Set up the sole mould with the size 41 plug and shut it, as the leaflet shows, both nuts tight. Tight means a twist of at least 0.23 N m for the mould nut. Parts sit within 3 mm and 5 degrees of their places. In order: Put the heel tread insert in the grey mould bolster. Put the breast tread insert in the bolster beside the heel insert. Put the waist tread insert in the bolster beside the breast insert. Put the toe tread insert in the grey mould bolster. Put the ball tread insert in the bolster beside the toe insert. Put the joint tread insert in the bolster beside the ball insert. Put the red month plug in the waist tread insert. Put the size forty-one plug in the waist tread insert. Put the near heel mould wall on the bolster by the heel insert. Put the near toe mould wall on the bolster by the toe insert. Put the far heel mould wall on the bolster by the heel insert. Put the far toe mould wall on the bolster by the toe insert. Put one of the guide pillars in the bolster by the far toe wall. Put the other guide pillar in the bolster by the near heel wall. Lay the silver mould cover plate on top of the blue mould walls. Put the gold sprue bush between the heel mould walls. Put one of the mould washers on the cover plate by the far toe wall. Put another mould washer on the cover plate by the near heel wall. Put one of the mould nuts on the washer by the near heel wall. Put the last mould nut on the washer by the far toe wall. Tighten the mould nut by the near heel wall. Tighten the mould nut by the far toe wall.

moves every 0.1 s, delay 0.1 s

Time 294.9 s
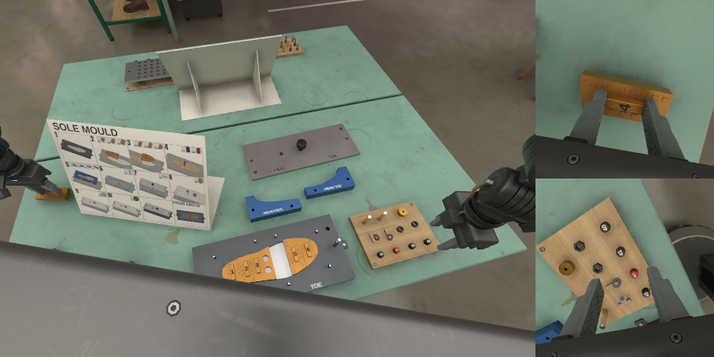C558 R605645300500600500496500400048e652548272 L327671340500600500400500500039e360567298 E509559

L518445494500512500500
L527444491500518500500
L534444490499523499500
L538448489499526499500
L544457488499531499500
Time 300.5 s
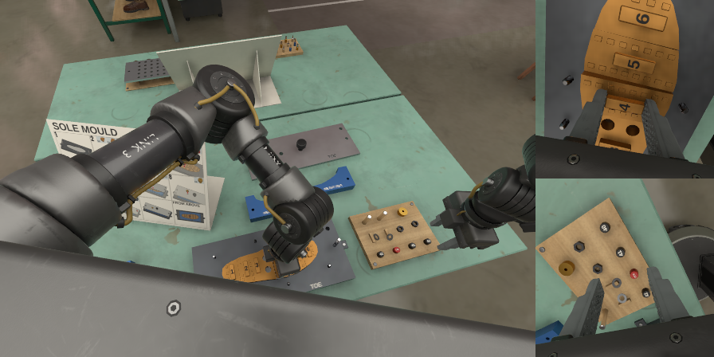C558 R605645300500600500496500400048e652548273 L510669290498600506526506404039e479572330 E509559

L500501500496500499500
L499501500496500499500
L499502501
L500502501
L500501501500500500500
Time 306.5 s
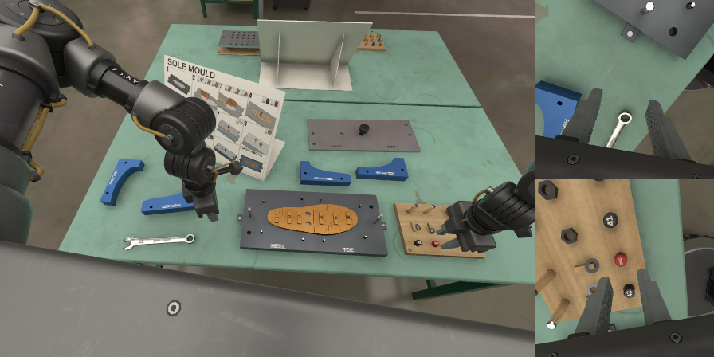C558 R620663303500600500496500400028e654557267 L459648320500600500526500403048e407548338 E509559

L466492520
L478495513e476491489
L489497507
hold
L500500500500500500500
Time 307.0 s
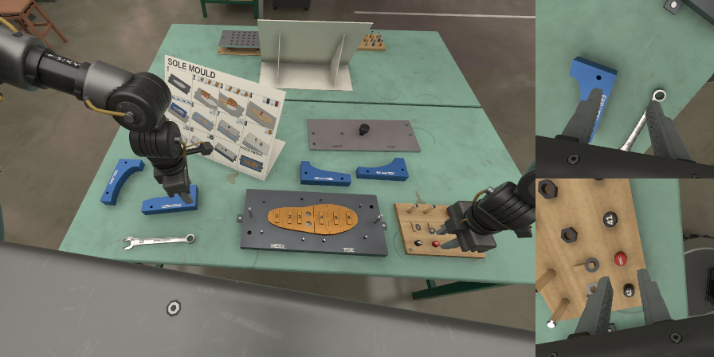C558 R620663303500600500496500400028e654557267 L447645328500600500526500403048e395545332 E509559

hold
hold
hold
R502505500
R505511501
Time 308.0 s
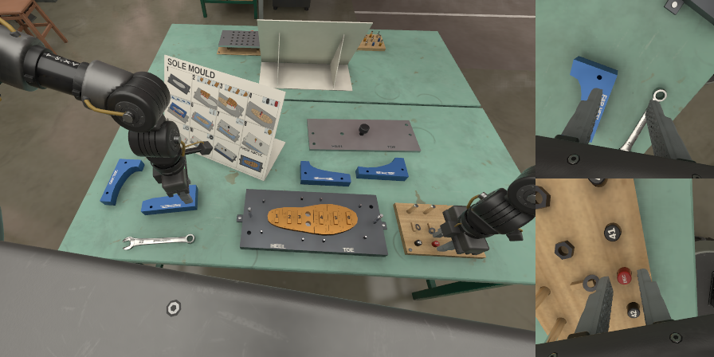C558 R622672303500600500496500400028e652561269 L446645328500600500526500403048e394545332 E509559

hold
hold
hold
R500500500500500500472
hold
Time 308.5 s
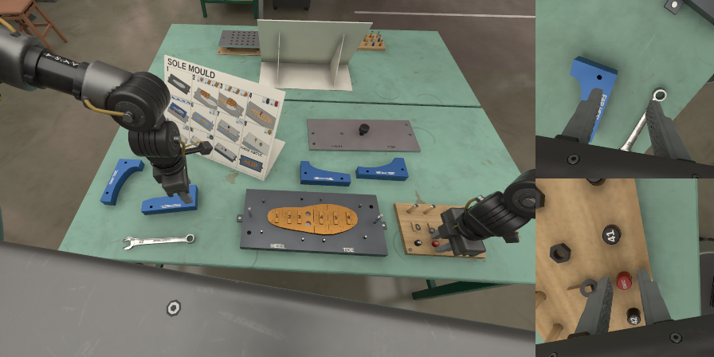C558 R622673303500600500496500400028e652562269 L446645328500600500526500403048e394545332 E509559

hold
hold
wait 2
R499492500
R499483500
R495476500
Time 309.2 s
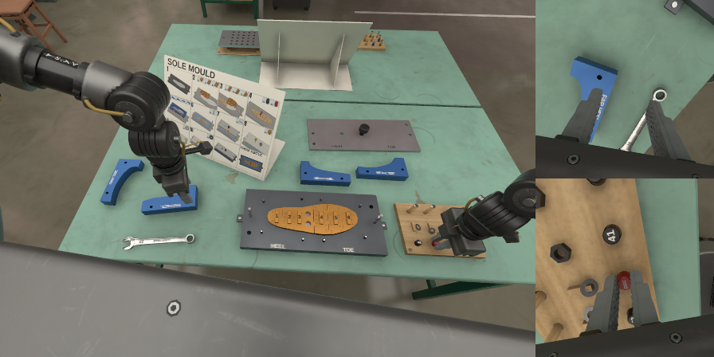C558 R622673303500600500496500400014e652561269 L446645328500600500526500403048e394545332 E509559

R488476498
R472481497
R457487497
R446493499e481502537
R442496500e475504544
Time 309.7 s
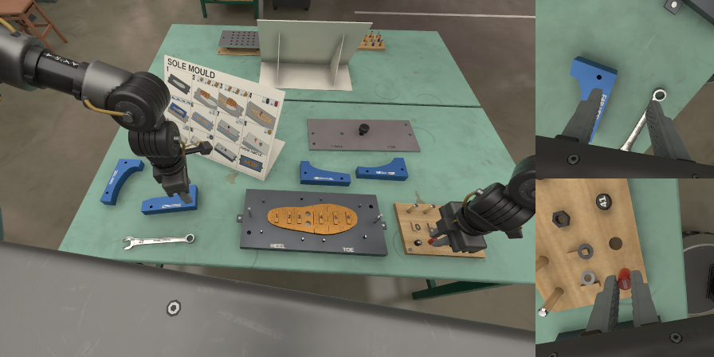C558 R609662303500600501496501400014e649558276 L446645328500600500526500403048e394545332 E509559

R440497502e469506548
R442497504e464509547
R442498507e458507549
R443498510
R443498513
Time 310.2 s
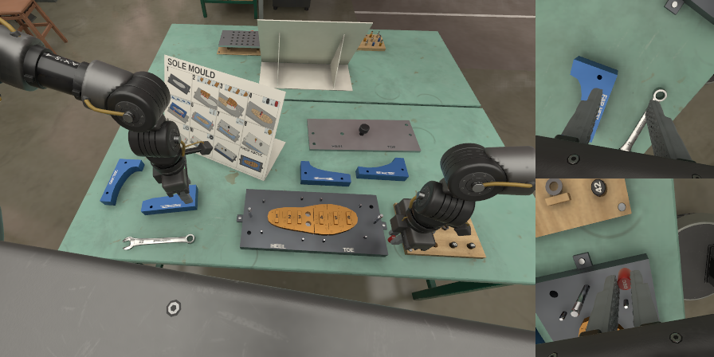C558 R583661304500600500496500400014e635561295 L446645328500600500526500403048e394545332 E509559

R444498515
R444498517
R444498519e444501532
R445499522e445501527
R447500524e447500522
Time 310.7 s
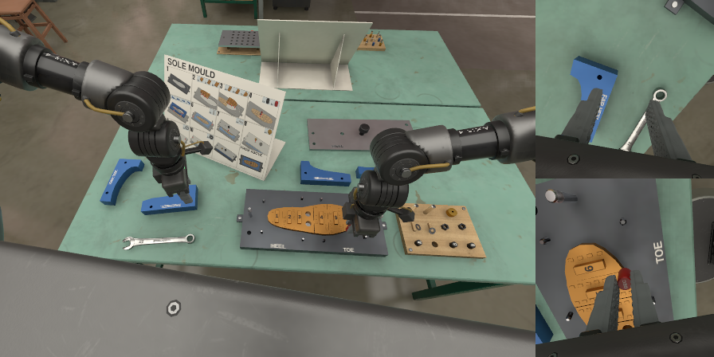C558 R555660311500600500495500400014e609563314 L446645328500600500526500403048e394544332 E509559

R450501526
R453502526
R465505520
R480508512
R491506506
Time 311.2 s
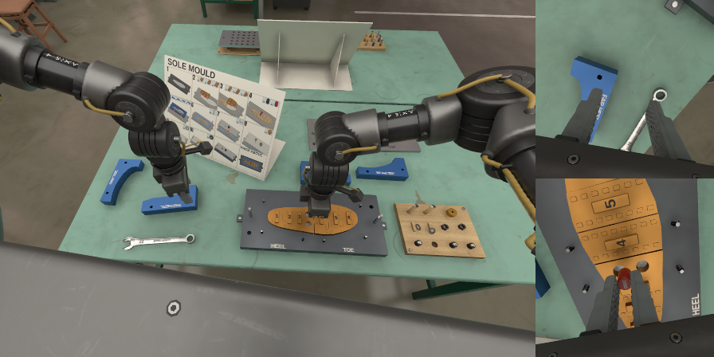C558 R531661323500600500496500400014e585565321 L447645328500600500526500403048e395545332 E509559

hold
hold
hold
hold
R505504500
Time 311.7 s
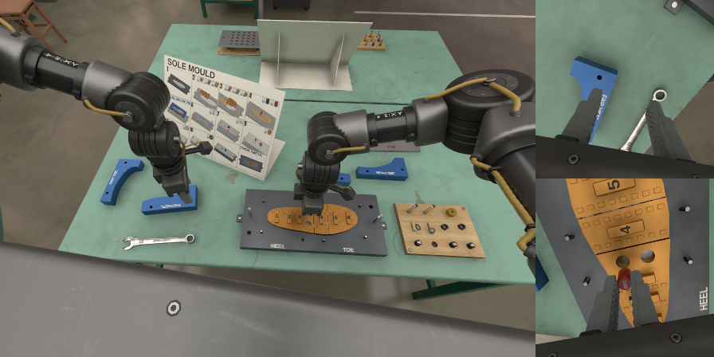C558 R529663324500600500496500400014e582566322 L446645328500600500526500403048e394545332 E509559

R510509499
R509511499
R505510500
hold
hold
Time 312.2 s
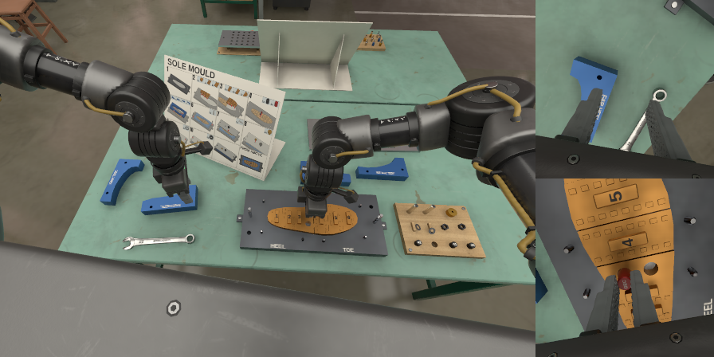C558 R531667324500600500496500400014e584569321 L446645328500600500526500403048e394545332 E509559

hold
hold
R500500499
hold
hold
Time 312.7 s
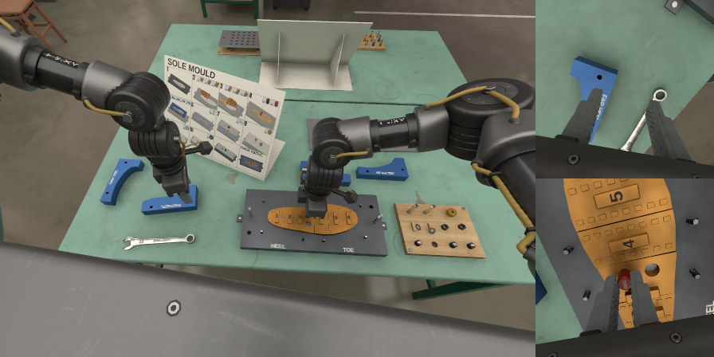C558 R531667324500600500496500400014e585569321 L446645328500600500526500403048e394545332 E509559

hold
R499500499
hold
hold
hold
R500505500
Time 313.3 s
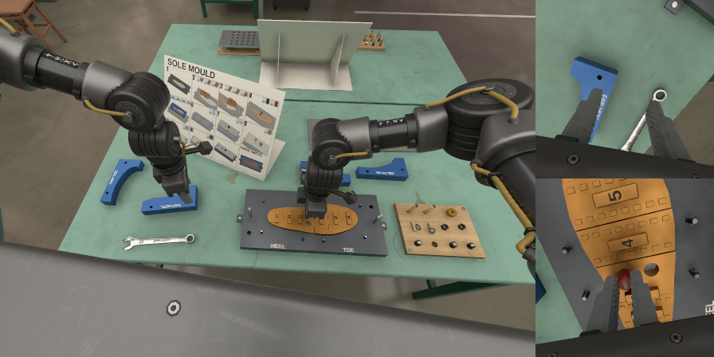C558 R531667324500600500496500400014e584569321 L446645328500600500526500403048e394545332 E509559

R500510500
R500508499
R501503499500500500510
R501500500500500500507
hold
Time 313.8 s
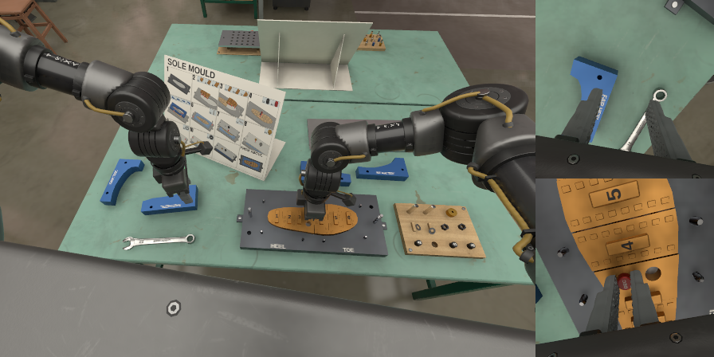C558 R531670324500600500496500400022e584571320 L446645328500600500526500403048e394545332 E509559

R500500500
hold
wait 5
R501493501
R505486500500500500507
R518482496
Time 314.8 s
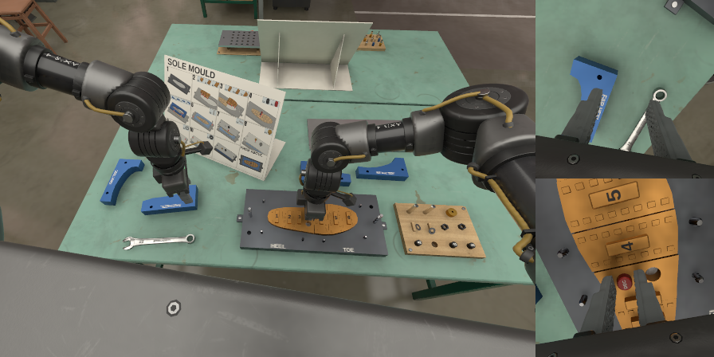C558 R532668324500600500496500400021e585569321 L446645328500600500526500403048e394545332 E509559

R532482491e532483495
R546484489e544482490
R552487488e549484485
R554488488e553485480
R554488488
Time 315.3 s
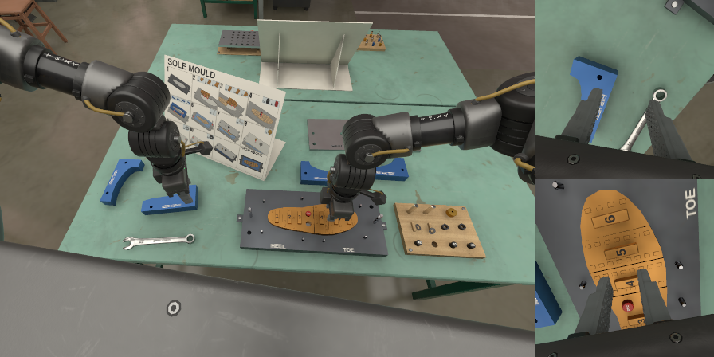C558 R551660320500600500496500400028e606561315 L446645328500600500526500403048e394545332 E509559

R555489487
R556491487
R556492487
R556494487
R555495487e541488460
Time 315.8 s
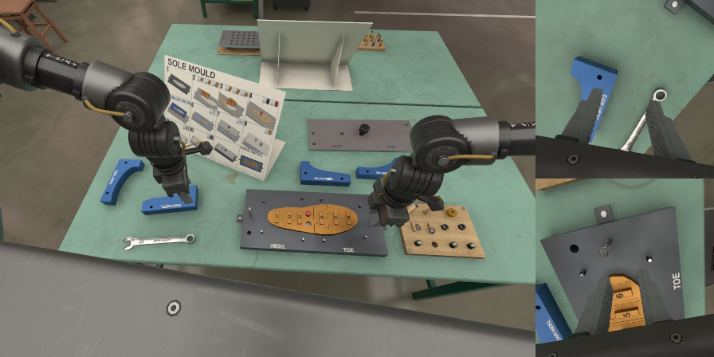C558 R576656315500600501496501400028e628557302 L446645328500600500526500403048e394545332 E509559

R555496487
R555496487
R555497487
R556496487
R556497487
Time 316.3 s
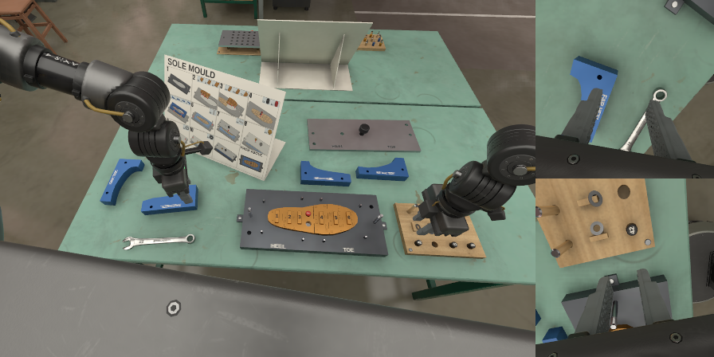C558 R604653309500600500496500400028e647552280 L446645328500600500526500403048e394545332 E509559

R554497488
R550497489e515494463
R538497491
R526498494
R513499497
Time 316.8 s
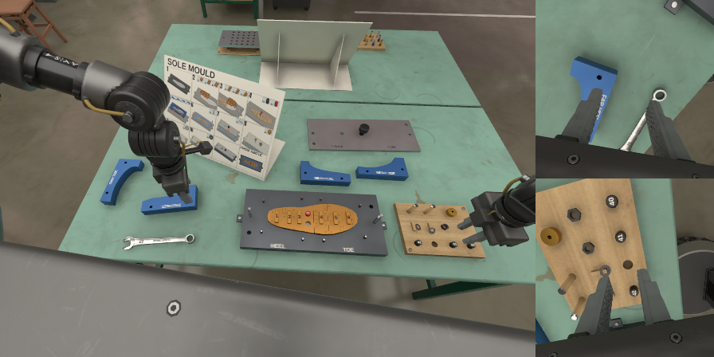C558 R630652303500600500496500400028e657550258 L446645328500600500526500403048e394545332 E509559

hold
hold
hold
R501506500
R503514500
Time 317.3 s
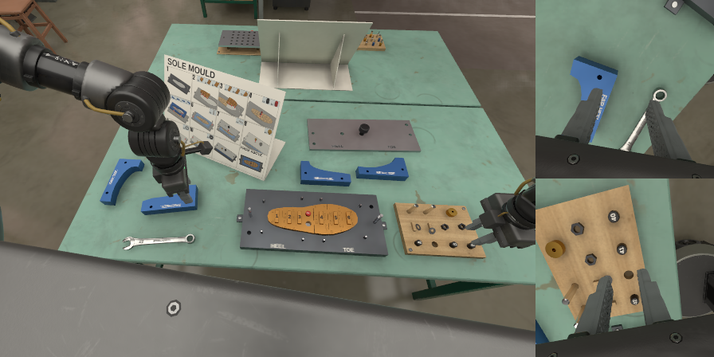C558 R632652302500600500496500400028e658550257 L446645328500600500526500403048e394544332 E509559

R505527500
R506537501
R506540501
R504535501e495521509
R502526500e496517506
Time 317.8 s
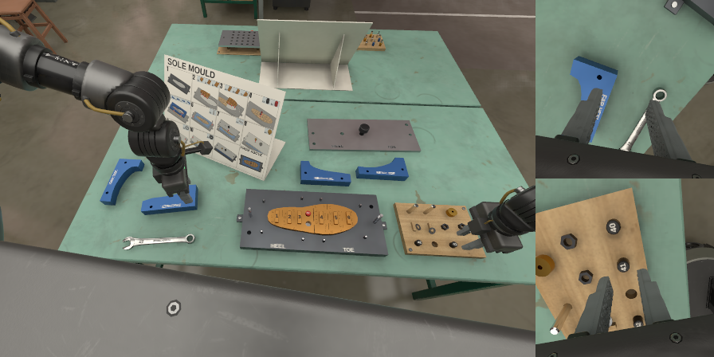C558 R635665303500600500496500400028e656556261 L446645328500600500526500403048e394544332 E509559

R501517499e498511502
R500507500
hold
hold
R500499500500500500472
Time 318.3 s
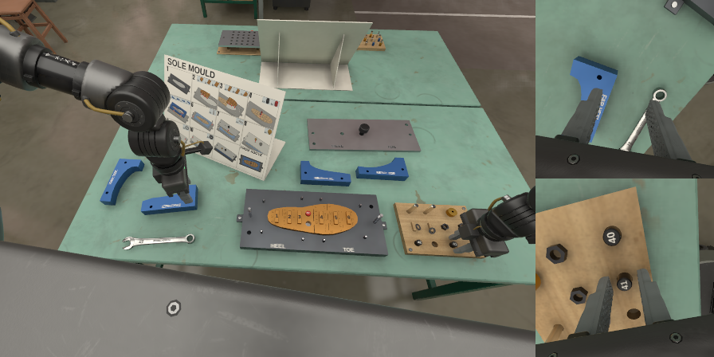C558 R635673303500600500496500400028e655561263 L446645328500600500526500403048e394544332 E509559

hold
R500500500
hold
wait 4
R500492500
R499484500
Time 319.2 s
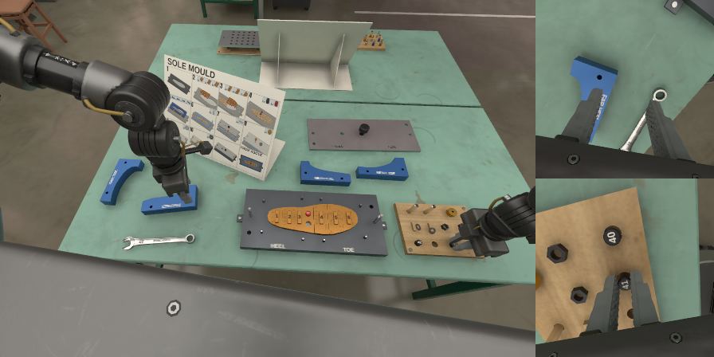C558 R635673303500600500496500400014e655561263 L446645328500600500526500403048e394544332 E509559

R496477501
R490476501
R474480503
R458488506
R446494508
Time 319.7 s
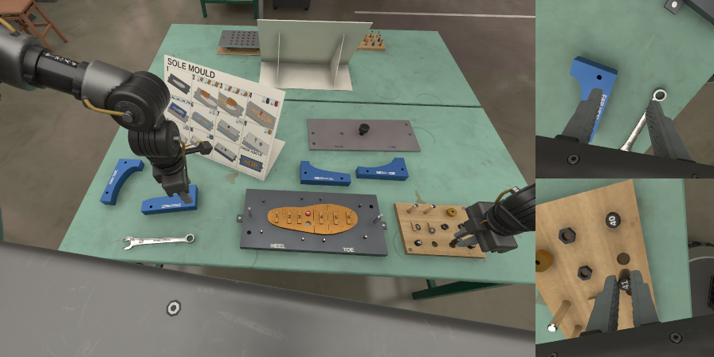C558 R628663304500600501496501400014e655557264 L446645328500600500526500403048e394544332 E509559

R443497508e482502540
R443497508e478502543
R443497508
R442497507
R443498508
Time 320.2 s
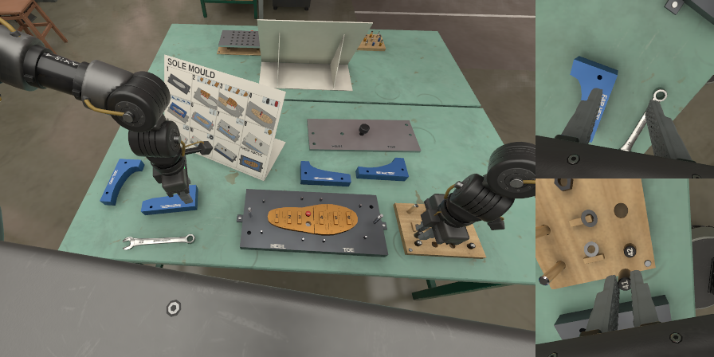C558 R603661307500600500496500400014e647559280 L446645328500600500526500403048e394545332 E509559

R442497508
R442498508
R443498508e455504542
R443498508
R443498508
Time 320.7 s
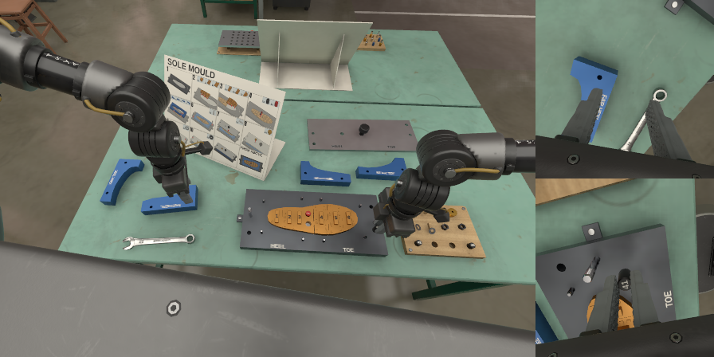C558 R574660311500600500496500400014e627563302 L446645328500600500526500403048e394545332 E509559

R443499507
R443499508
R443500508
R443501507e441500522
R447502506e441493519
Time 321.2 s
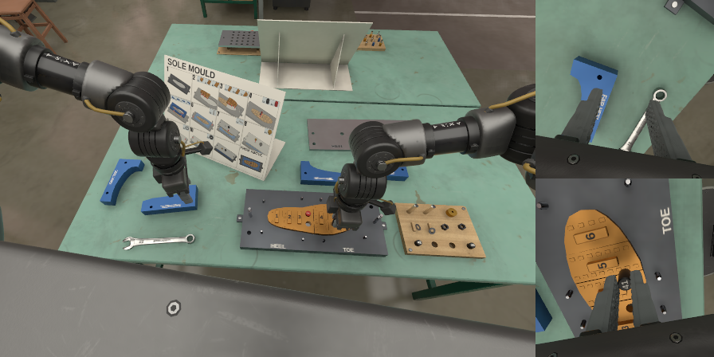C558 R543660315500600500496500400014e594566319 L446645328500600500526500403048e394545332 E509559

R461505505e456494512
R477507504
R491506501
R498503500
hold
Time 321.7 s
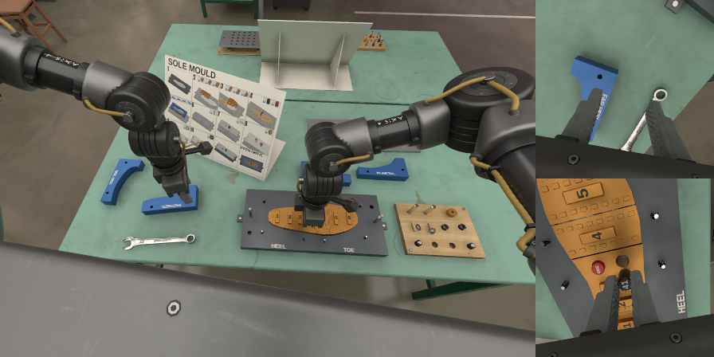C558 R528663316500600500496500400014e582566322 L446645328500600500526500403048e394545332 E509559

hold
hold
R506504500
R511508500
R510511500
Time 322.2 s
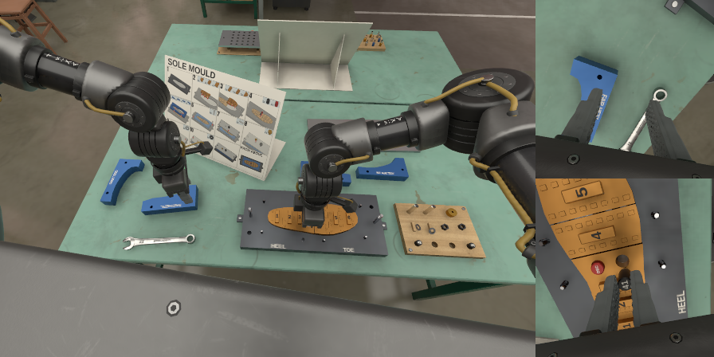C558 R530664316500600500496500400014e584567321 L447645328500600500526500403048e395545332 E509559

R505510500
R501507499
hold
hold
hold
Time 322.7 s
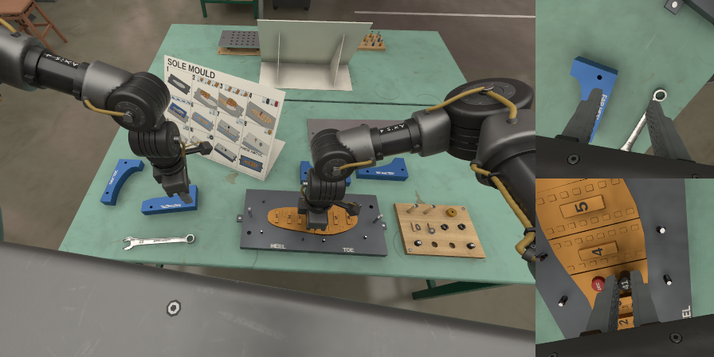C558 R531667316500600500496500400014e585569321 L446645328500600500526500403048e394545332 E509559

hold
R500505500
R500509500
R500508500
R500503500500500499510
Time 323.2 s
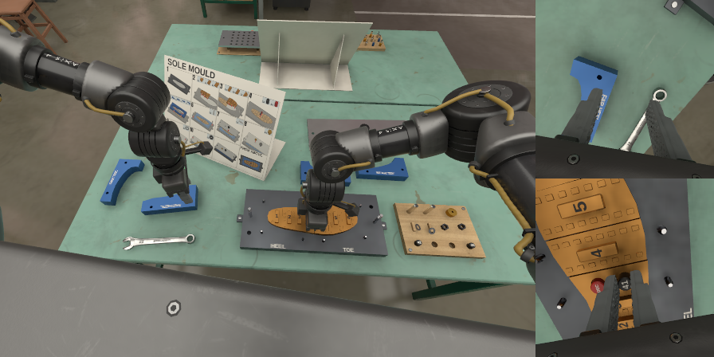C558 R531669316500600500496500400014e584571320 L446645328500600500526500403048e394545332 E509559

R500501500500500500507
R500501500500500500500
hold
hold
hold
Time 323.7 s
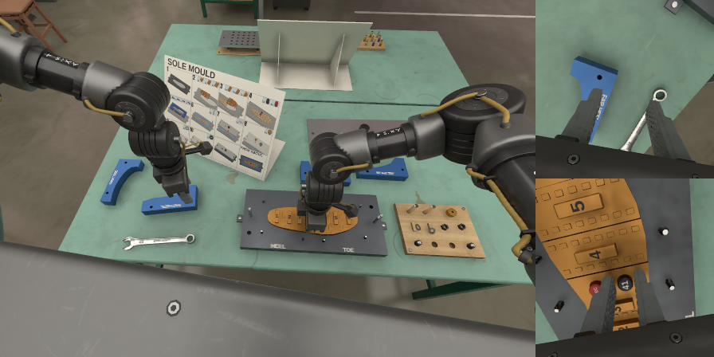C558 R531670316500600500496500400021e584571320 L446645328500600500526500403048e394545332 E509559

R500493501
R501487504500500500540
R505485516500500500540
R510489529500500500540
R515493543500500500531e508486501
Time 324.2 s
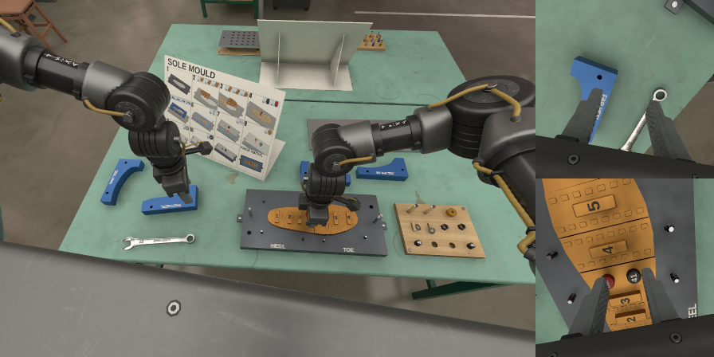C558 R533665323501600500496500400051e586566321 L446645328500600500526500403048e394545332 E509559

R517498550e505488501
R518499554e501491501
R518500554e495494502
R517500551
R515500548
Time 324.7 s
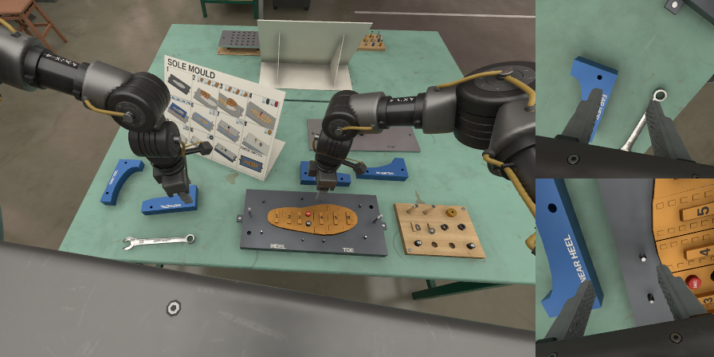C558 R541665348500600499496499400068e585563322 L446645328500600500526500403048e394545332 E509559

R512499537
R508499525
R504500512
R501500504
hold
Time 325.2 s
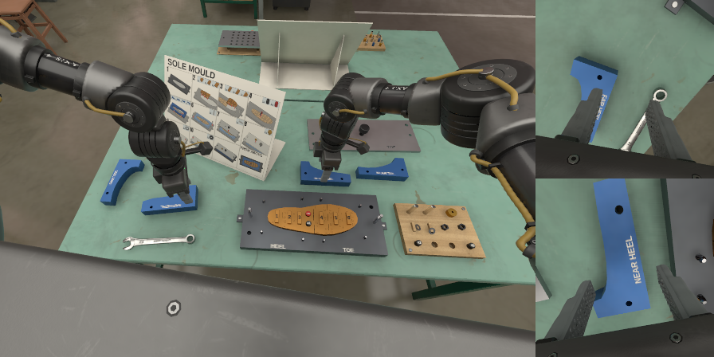C558 R545665360500600499496500400068e581563322 L446645328500600500526500403048e394545332 E509559

hold
R503506500
R505512500
R507521499
R506525499
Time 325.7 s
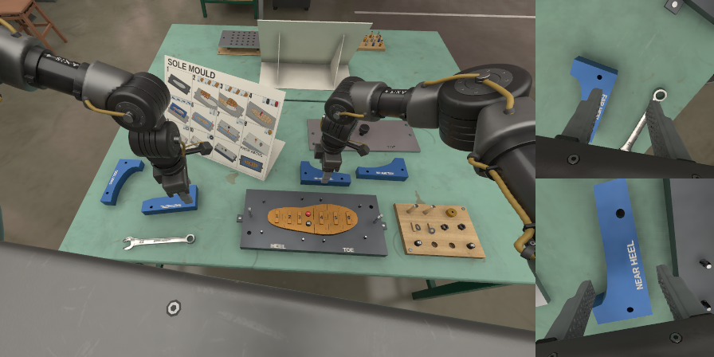C558 R546669360500600500496500400068e581566322 L446645328500600500526500403048e394545332 E509559

R504522499
R501515500
R500507500
hold
R500500500
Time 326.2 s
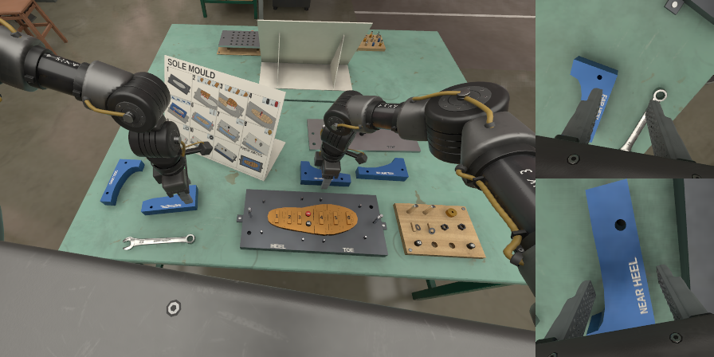C558 R547676360500600500496500400068e579571321 L446645328500600500526500403048e394545332 E509559

hold
R500500500501500500460
R500500500501500500460
R500499500500500500460
R500499500500500500460
R500500500500500500460
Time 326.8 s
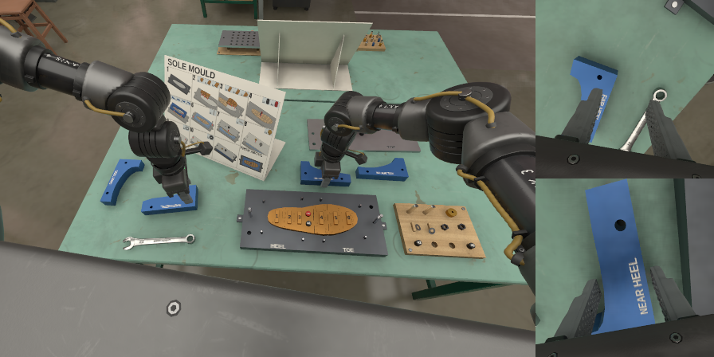C558 R547676360500600500496500400045e579571321 L446645328500600500526500403048e394545332 E509559

R500500500500500500490
R500500500500500500490
R500500500500500500490
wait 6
R500491500
R499482500
R497472498
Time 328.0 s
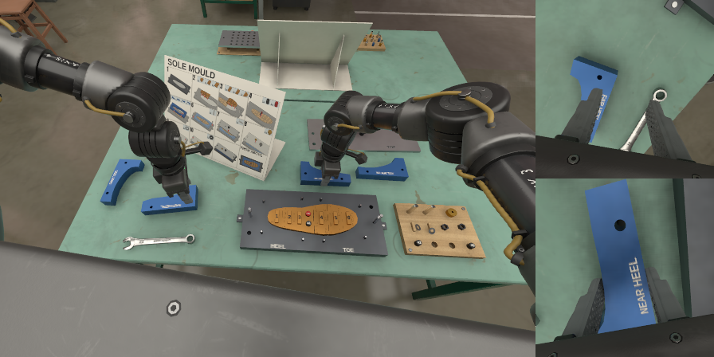C558 R547674359501600500496500400044e580569321 L446645328500600500526500403048e394545332 E509559

R493467492e510475503
R483469480e509476502
R472475467e504484502
R464482458e499492501
R462485456e492495502
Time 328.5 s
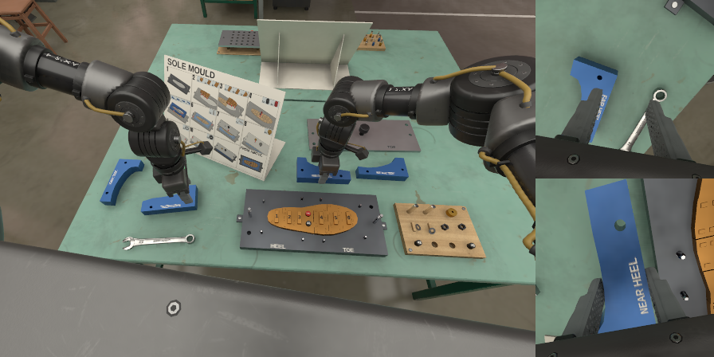C558 R541662352501600500495500400044e583561322 L446645328500600500526500403048e394545332 E509559

R461486455e485496503
R461486454e481498503
R461486454e476499503
R462487455e471498503
R467493461e472500502
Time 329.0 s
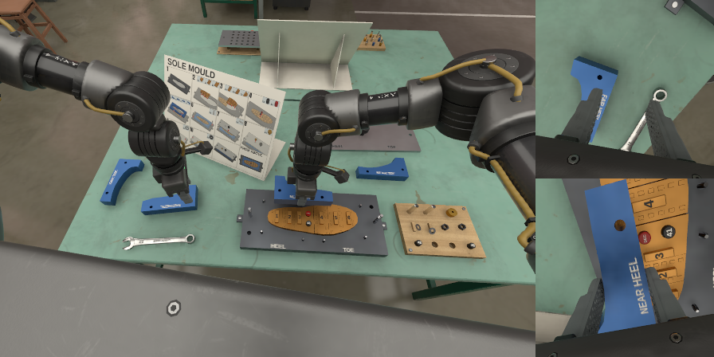C558 R520655328501600501495501400044e573559324 L446645328500600500526500403048e394545332 E509559

R474500471e474500501
R486509483e480501500
R495513494e491501500
R500509499e498502500
Re500501500
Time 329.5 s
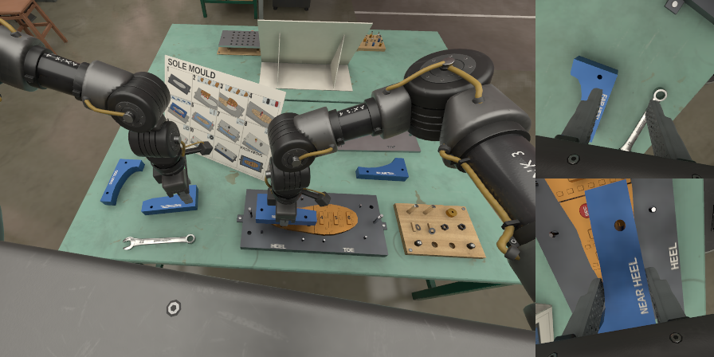C558 R512658317501600500495500400044e565561324 L446645328500600500526500403048e394545332 E509559

hold
R500498499
hold
hold
R500499494
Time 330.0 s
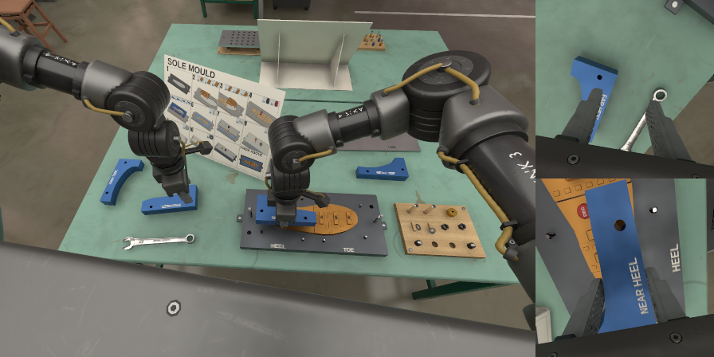C558 R512658317501600500496500400044e565561324 L446645328500600500526500403048e394544332 E509559

R499499486
R497500477
R497501473
R498506479500501501500
R500511490
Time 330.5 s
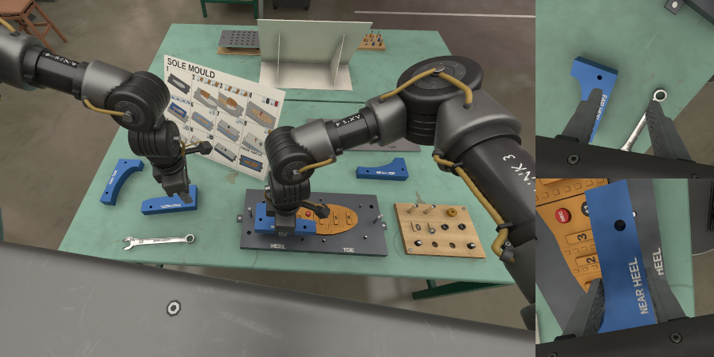C558 R511660308500600500495500400044e563564323 L446645328500600500526500403048e394544332 E509559

R501513499
R502511502e500505499
R501508501
R501506500
hold
